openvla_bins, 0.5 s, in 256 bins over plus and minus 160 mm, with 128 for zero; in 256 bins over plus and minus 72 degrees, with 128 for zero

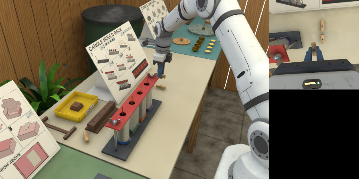R 126 -74 1155, 0 84 55, 41 -50 76, 14. Base. Camera 686, 1 -84 -55

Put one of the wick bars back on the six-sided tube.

105 97 55 128 128 128 0 128 128 128
